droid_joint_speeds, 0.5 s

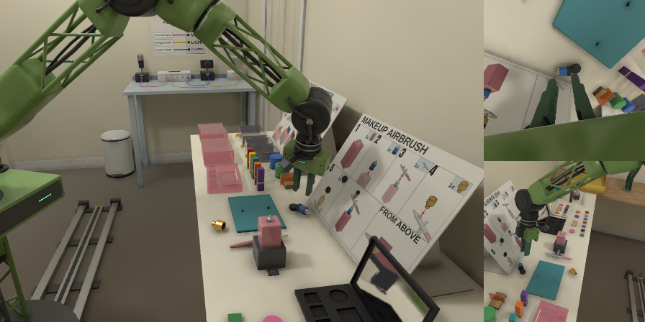R joints -10 48 83 17 52 -73, 953 216 78, -6 22 -97, -95 29 12, 25. Torso joints 566. Base. Camera 1017 -664 515, -24 90 -37, 97 25 0

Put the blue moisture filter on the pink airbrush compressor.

[-0.07, 0.01, 0.06, -0.19, -0.20, -1.44, 0.66, 0.000, 0.000, 0.000, 0.000]
